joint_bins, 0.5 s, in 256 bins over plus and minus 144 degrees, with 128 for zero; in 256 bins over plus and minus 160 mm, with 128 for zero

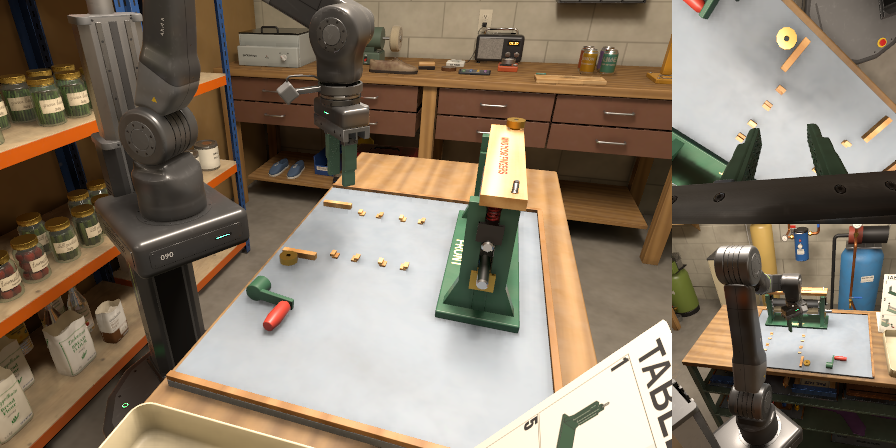R joints -30 24 93 0 63 -46, 459 160 174, -1 0 -100, -97 23 1, 46. Torso joints 470. Base. Camera 1025 -314 468, -68 56 -47, 64 77 -1

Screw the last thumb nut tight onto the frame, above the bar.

135 128 139 128 117 85 107 128 128 128 128
